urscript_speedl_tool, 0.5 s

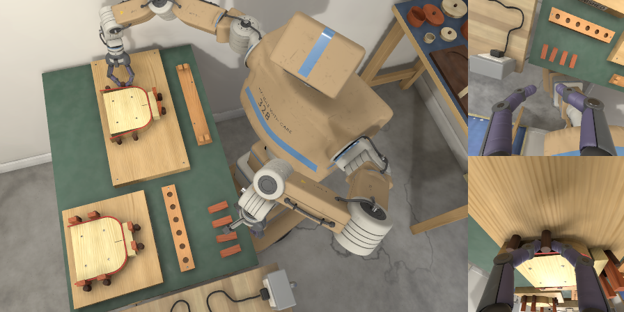R -380 1261 835, 0 94 -34, 100 1 4, 13, tips 0 -15 145, 0 14 146. L 100 994 209, 0 100 0, -60 0 80, 32, tips 0 24 146, 0 -24 147. Base. Camera 1327, 6 92 38, 100 -6 0

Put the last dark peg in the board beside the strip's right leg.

speedl(in_tool([0.003, 0.002, 0.009, 0.00, 0.00, 0.00]), a=5) # right
rq_move(255) # right
set_thumb([0.000, -0.016, 0.009]) # right
set_index([0.000, 0.021, 0.012]) # right
speedl(in_tool([0.000, 0.000, 0.000, 0.00, 0.00, 0.00]), a=5) # left
rq_move(190) # left
set_thumb([0.000, 0.000, 0.000]) # left
set_index([0.000, 0.000, 0.000]) # left
set_base([0.000, 0.000, 0.000])
